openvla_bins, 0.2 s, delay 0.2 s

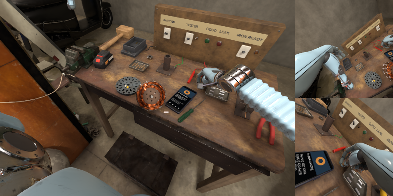R 261 -54 637, 0 66 75, 9 -75 66, 0, tips 16 87 124, 26 93 126, 6 94 127, -10 62 61, -21 62 53. L -149 -272 351, 0 65 76, -50 66 -57, 108, tips 16 -23 126, 25 -155 127, 6 -155 127, -11 -156 122, -28 -156 103. Camera 1223, 0 -65 -76

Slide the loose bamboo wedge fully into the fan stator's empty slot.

127 120 119 128 128 128 1 128 128 128 128 128 128 128 128 128 127 129 127 128 128 128 128 128 128 128 128 128 255 128 128 128 128 128 128 128 128 128 128 128 128 128 128 128
